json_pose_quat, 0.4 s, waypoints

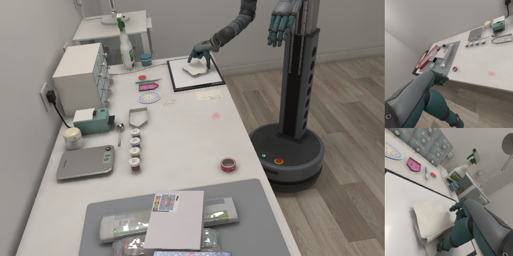R 308 -336 776, -5 -29 -96, 29 -92 26, 57, tips 13 -1 126, 16 98 126, 6 44 70, -10 41 62, -22 40 56. L 478 150 1049, 0 0 -100, -100 0 0, 96, tips 15 12 123, 21 -106 124, 4 -106 125, -13 -107 122, -28 -104 102. Camera 1471 609 1459, -61 -54 -58, -61 78 -9
{"right": {"position": [0.308, -0.336, 0.776], "rotation": [0.141, 0.979, 0.143, -0.045], "gripper": 0.057, "thumb": [0.013, -0.001, 0.126], "index": [0.016, 0.098, 0.126], "middle": [0.006, 0.044, 0.070], "ring": [-0.010, 0.041, 0.062], "little": [-0.022, 0.040, 0.056]}, "left": {"position": [0.478, 0.150, 1.049], "rotation": [0.001, 0.708, -0.707, -0.001], "gripper": 0.096, "thumb": [0.015, 0.012, 0.123], "index": [0.021, -0.106, 0.124], "middle": [0.004, -0.106, 0.125], "ring": [-0.013, -0.107, 0.122], "little": [-0.028, -0.104, 0.102]}}

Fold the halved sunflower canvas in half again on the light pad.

{"right": {"position": [0.306, -0.338, 0.763], "rotation": [0.045, 0.989, 0.127, -0.064], "gripper": 0.059, "thumb": [0.015, -0.003, 0.125], "index": [0.015, 0.097, 0.126], "middle": [0.006, 0.044, 0.069], "little": [-0.021, 0.040, 0.056]}}
